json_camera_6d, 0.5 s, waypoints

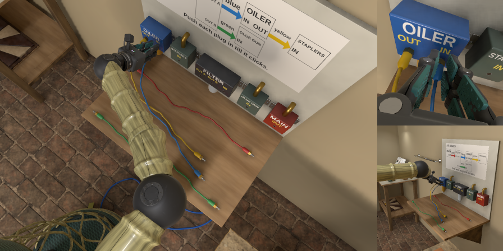R -142 -291 1019, 50 -47 73, 80 58 -18, 15. Camera 1851, 3 -31 -95
{"arm": {"position": [-0.142, -0.291, 1.019], "rotation": [0.339, -0.671, -0.659, 0.798, 0.576, -0.176], "gripper": 0.015}}

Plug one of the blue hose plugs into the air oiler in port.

{"arm": {"position": [-0.131, -0.303, 1.022], "rotation": [0.332, -0.664, -0.670, 0.799, 0.576, -0.175], "gripper": 0.000}}
